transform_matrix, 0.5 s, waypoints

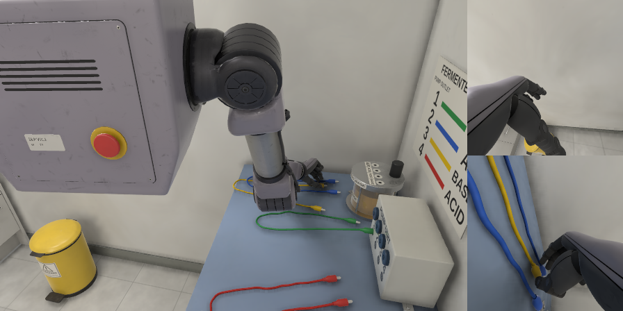R 566 -459 26, 8 -71 -70, 98 -6 17, 23, tips 15 27 124, 22 67 125, 5 64 125, -12 41 58, -27 39 53. L 569 236 288, 7 -3 -100, -92 -38 -5, 96, tips 15 12 123, 26 -105 124, 5 -106 125, -16 -106 122, -40 -102 103. Base. Camera -419 -249 713, 86 10 -50, 9 -100 -4
right matrix: 0.169 0.983 0.076 0.566 0.696 -0.064 -0.715 -0.459 -0.698 0.174 -0.695 0.026; gripper: 0.023; thumb: 0.015 0.027 0.124; index: 0.022 0.067 0.125; middle: 0.005 0.064 0.125; ring: -0.012 0.041 0.058; little: -0.027 0.039 0.053
left matrix: 0.379 -0.923 0.070 0.569 -0.924 -0.381 -0.030 0.236 0.055 -0.053 -0.997 0.288; gripper: 0.096; thumb: 0.015 0.012 0.123; index: 0.026 -0.105 0.124; middle: 0.005 -0.106 0.125; ring: -0.016 -0.106 0.122; little: -0.040 -0.102 0.103
base: 0.000 0.000 0.000

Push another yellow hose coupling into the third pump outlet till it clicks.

right matrix: 0.168 0.983 0.075 0.567 0.742 -0.076 -0.666 -0.459 -0.649 0.168 -0.742 0.045; gripper: 0.025; middle: 0.005 0.066 0.125; ring: -0.011 0.040 0.066; little: -0.027 0.037 0.059
left matrix: 0.379 -0.923 0.071 0.569 -0.924 -0.381 -0.030 0.236 0.055 -0.054 -0.997 0.288
